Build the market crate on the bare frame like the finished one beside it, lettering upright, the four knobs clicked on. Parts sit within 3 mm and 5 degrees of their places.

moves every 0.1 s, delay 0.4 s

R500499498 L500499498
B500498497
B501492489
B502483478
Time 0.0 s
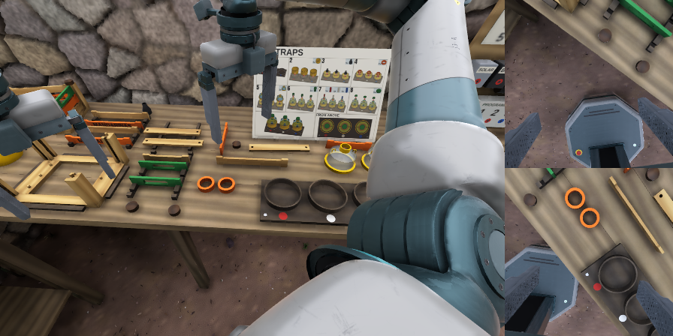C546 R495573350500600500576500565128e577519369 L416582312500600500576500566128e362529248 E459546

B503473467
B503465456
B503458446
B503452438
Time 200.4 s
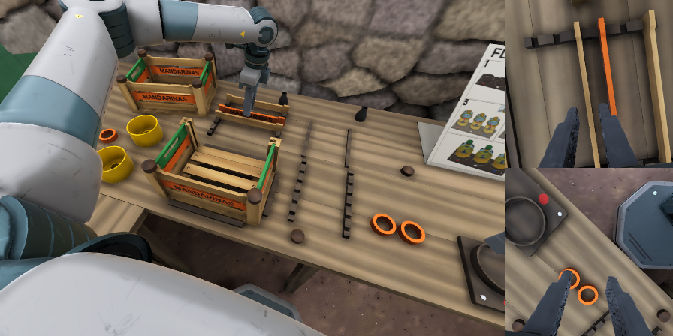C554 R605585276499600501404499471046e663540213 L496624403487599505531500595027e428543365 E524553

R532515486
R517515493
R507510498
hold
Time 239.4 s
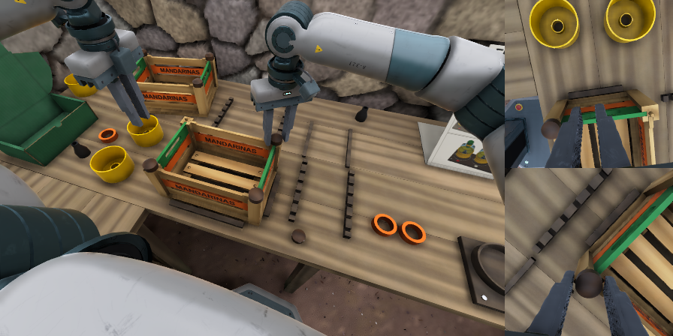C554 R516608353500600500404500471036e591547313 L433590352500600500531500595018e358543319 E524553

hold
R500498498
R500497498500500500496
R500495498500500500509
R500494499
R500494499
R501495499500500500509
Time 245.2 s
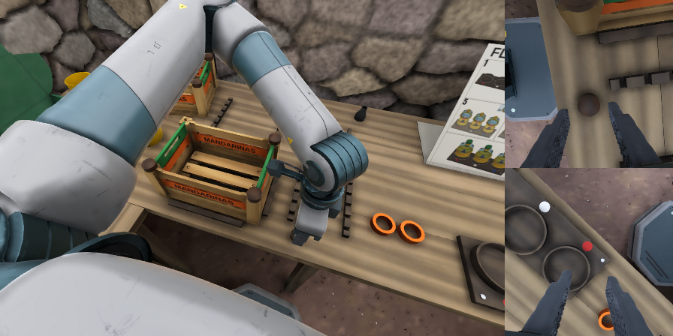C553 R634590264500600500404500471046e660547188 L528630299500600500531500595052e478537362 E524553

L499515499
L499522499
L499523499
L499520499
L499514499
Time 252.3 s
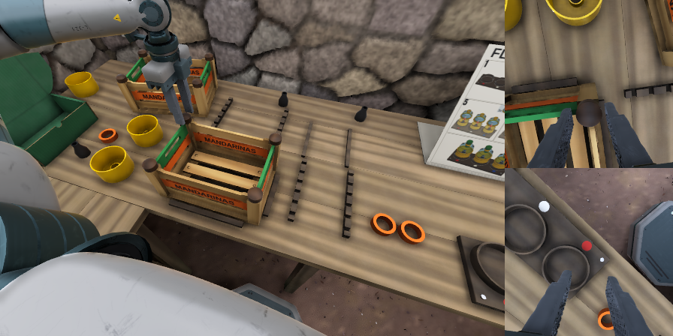C553 R634590264500600500404500471046e661547187 L451605375500600500530500595043e374539338 E524553

hold
hold
hold
L499500499
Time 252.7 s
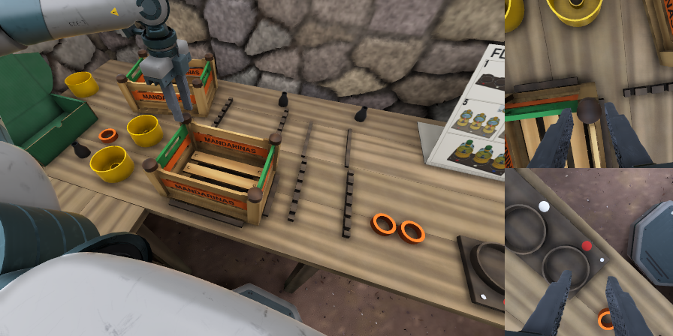C553 R634590264500600500404500471046e661547187 L451603374500600500530500595041e374539338 E524553

L499503499
L499506499
L499510499
L499513499
L499516499
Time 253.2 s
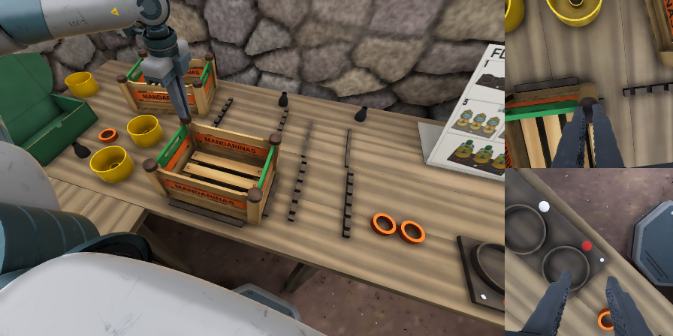C553 R634590264500600500404500471046e661547187 L451603374500600500530500595011e374539338 E524553

L499517499
L499518499
L499517499
L499512499
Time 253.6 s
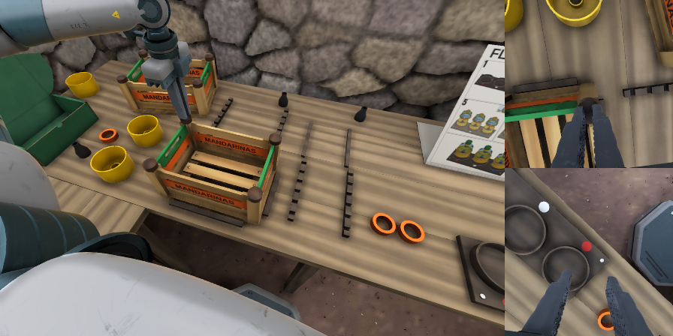C553 R634590265500600500404500471046e661547188 L451604375500600501530499595010e374539339 E524553

L499506499
L499502499
L499498499499500499532
L499497499
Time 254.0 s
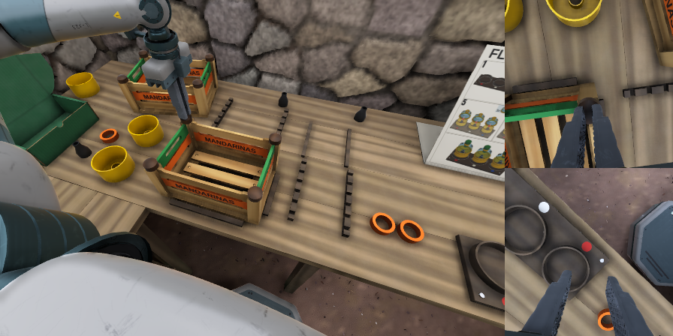C553 R634590265500600500404500471046e661547189 L451604376499600501530499595010e374539340 E524553

hold
hold
L500499499
L500505499
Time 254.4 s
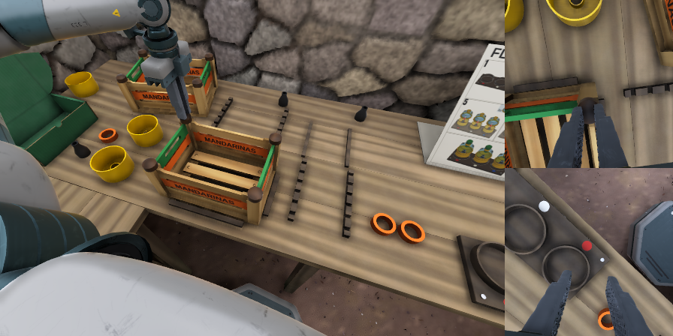C553 R634590265500600500404500471046e661547188 L451604375500600500530500595031e374539339 E524553

L500512500
L499514499
L499511499
L499506499
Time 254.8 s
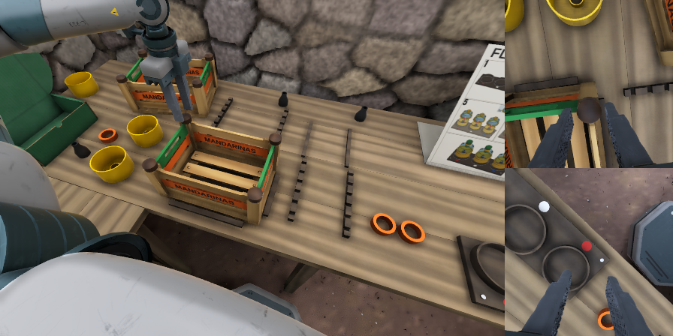C553 R634589264500600500404500471046e661547188 L451604375500600500530500595042e374539339 E524553

hold
hold
hold
hold
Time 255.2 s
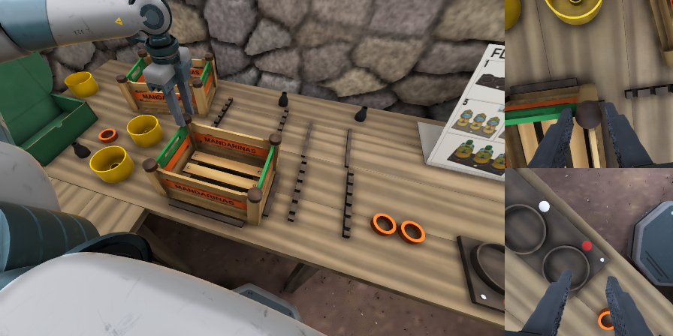C553 R634590264500600500404500471046e661547187 L451608374500600500530500595042e374541339 E524553

hold
hold
L500500498
hold
hold
L500499499
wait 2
L500499500501500500497
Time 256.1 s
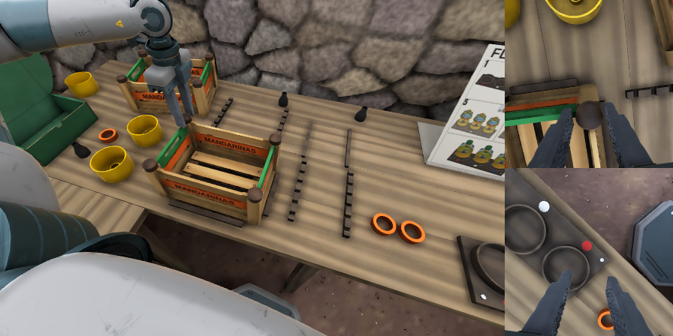C553 R634590264500600500404500471046e661547187 L451608374500600500530500595042e374541339 E524553

L500499500501500500496
hold
L499499499500500500497
hold
L499500499500500500497
hold
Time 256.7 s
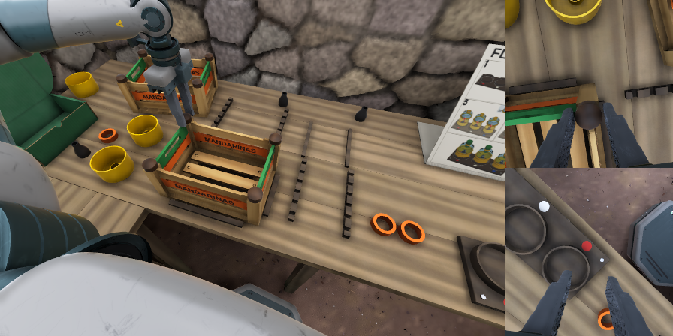C553 R634590264500600500404500471046e661547187 L451608374500600500530500595038e374541339 E524553

hold
L500499499
L500497499
L500496499
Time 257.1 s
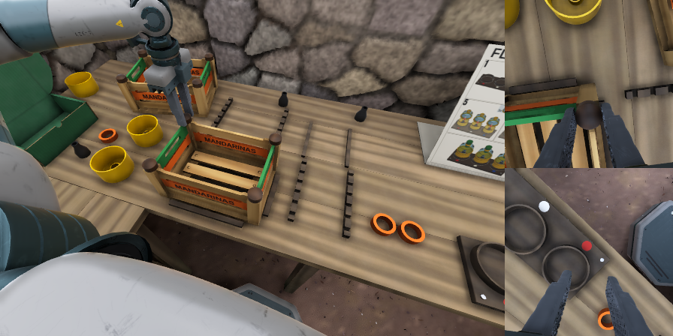C553 R634590264500600500404500471046e661547188 L451608374500600500530500595034e374541339 E524553

L500494499
hold
L499495499500500500496
L499496499500500500509
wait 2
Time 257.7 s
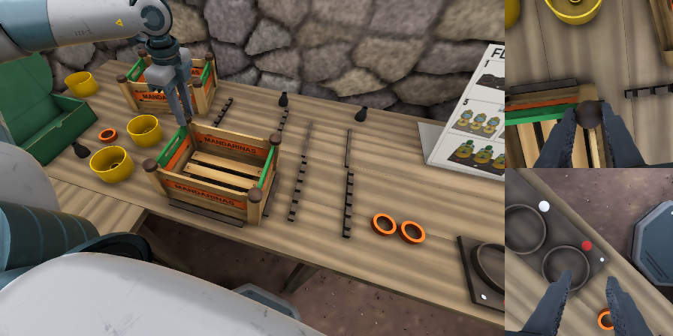C554 R634590264500600500404500471046e661547187 L451607374500600500530500595034e374541338 E524553

hold
L500499499
hold
hold
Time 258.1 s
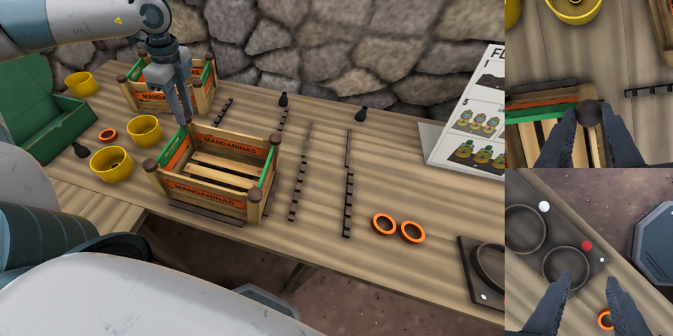C553 R634590264500600500404500471046e661547187 L451607374500600500530500595034e374541339 E524553

L500499499500500500512
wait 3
L499495499
L499486499e501493500
L492474494e495491494
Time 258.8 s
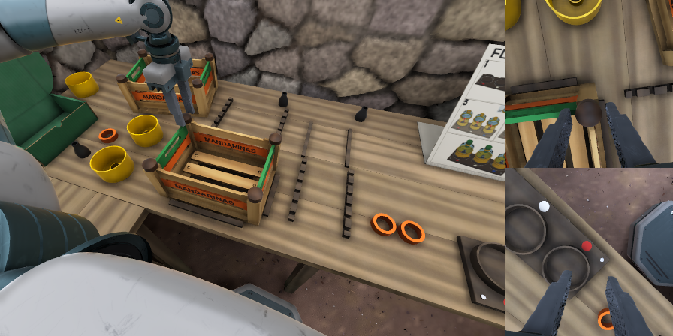C553 R634590264500600500404500471046e661547187 L451607374500600500530500595046e374540339 E524553

L481461484e487489485
L467456473
L456458464
L449463459
L445468456
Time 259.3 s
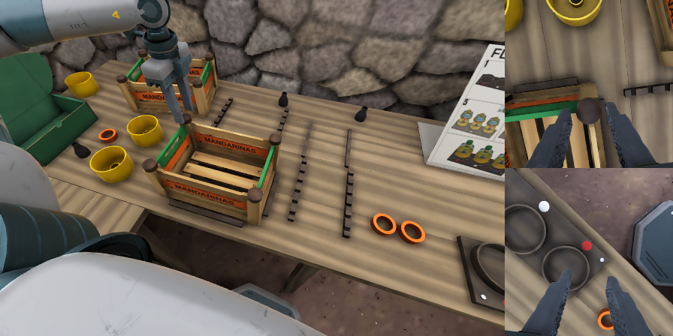C554 R634590264500600500404500471046e661547187 L450602373500600500530500595046e372538336 E524553

L445471455
L446474455
L453480461
L465489472
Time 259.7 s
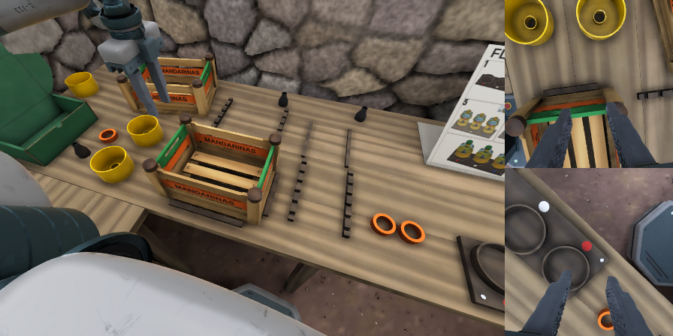C553 R634590264500600500404500471046e661547187 L436588362501600501530499595046e360541323 E524553

L477497481
L484501486
L487502488
L489505490
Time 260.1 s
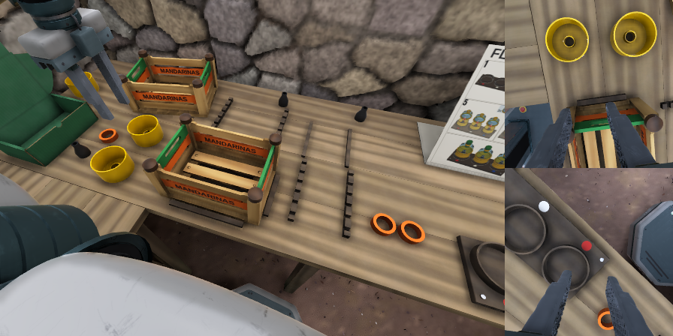C553 R634590265500600500404500471046e661547188 L419580349501600501530499595046e351548309 E524553

Re499500501 L492508492e494503487
L495508495
hold
hold
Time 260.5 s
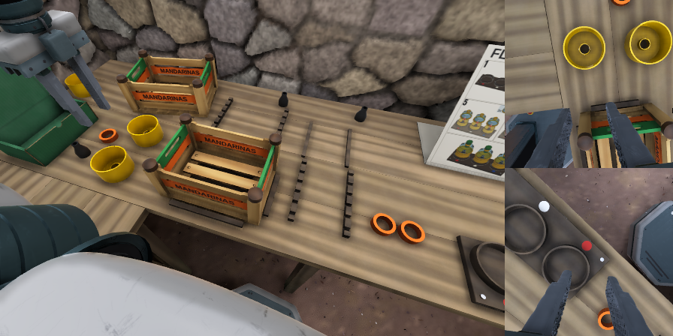C553 R634590265500600500404500471046e661547188 L413580344500600500530500595046e348551304 E524553

hold
hold
hold
hold
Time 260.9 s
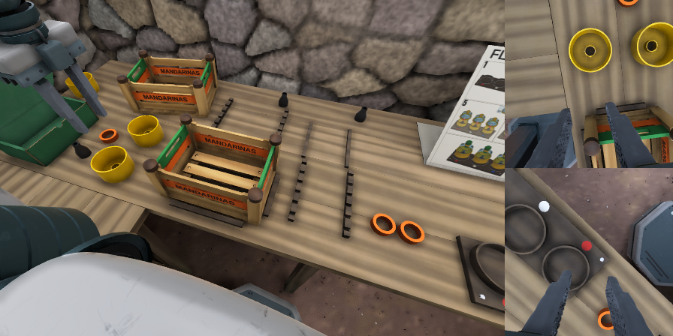C553 R634590265500600500404500471046e661547188 L412583343500600500530500595046e348552301 E524553

hold
hold
hold
hold
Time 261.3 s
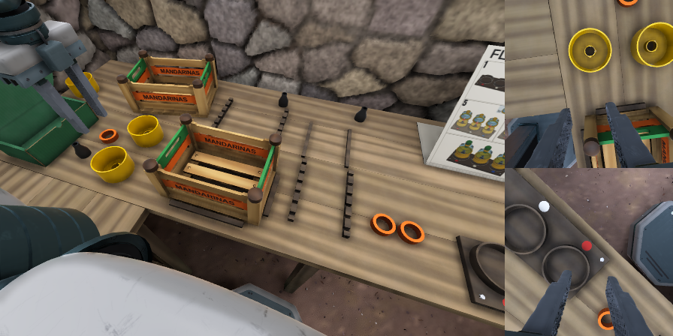C553 R634590265500600500404500471046e661547188 L412583343500600500530500595046e347552301 E524553

hold
hold
hold
hold
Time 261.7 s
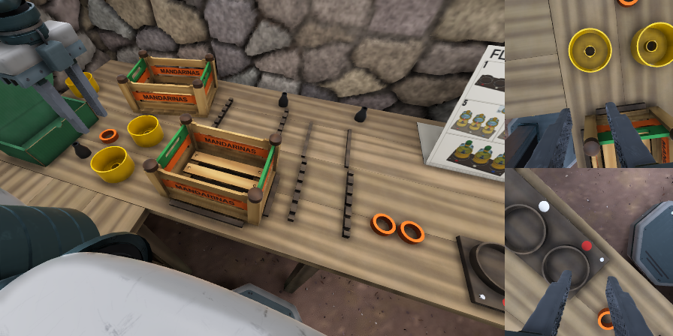C553 R634590265500600500404500471046e661547188 L412583343500600500530500595046e347552301 E524553

done
